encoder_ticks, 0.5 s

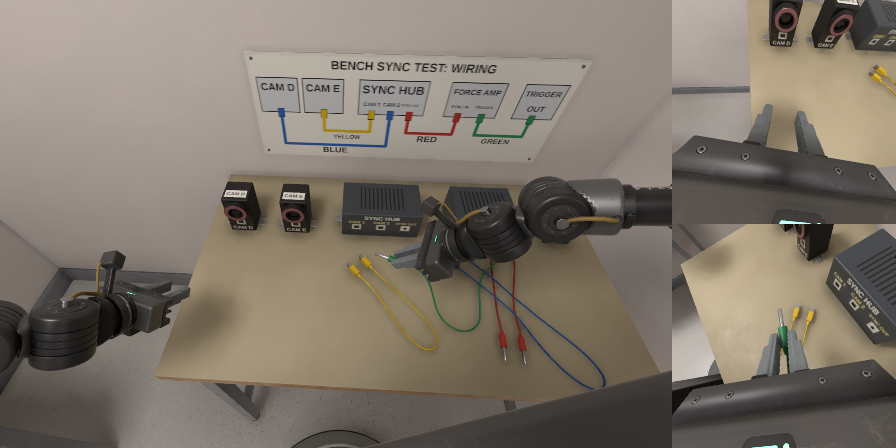R joints 72 62 -102 125 -27 -20 -102, 456 -216 164, 36 54 -76, 83 -55 0, 12. L joints 44 60 -73 127 -27 -44 -95, 484 234 150, 61 -35 -71, -50 -86 0, 32. Torso joints 818. Base. Camera 125 -15 728, 62 -13 -78, -20 -98 0
2870,2749,885,3472,1736,1821,883,12,2550,2728,1212,3492,1738,1552,971,32,818,0,0,2048

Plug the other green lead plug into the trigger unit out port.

2911,2987,889,3542,1730,1846,934,0,2552,2728,1212,3493,1735,1551,974,32,817,0,0,2048
